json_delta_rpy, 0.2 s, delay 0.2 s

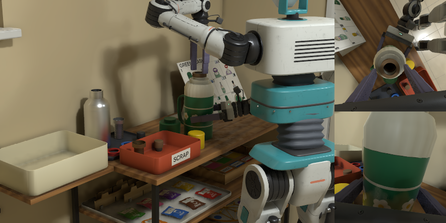R 470 174 94, 44 88 -18, 89 -45 0, 123. L 460 158 293, -1 1 -100, -100 -9 1, 78. Base. Camera -1477 1137 725, 88 -38 -27, -40 -92 0

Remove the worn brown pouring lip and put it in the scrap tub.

{"right": {"grip": 0.88}}
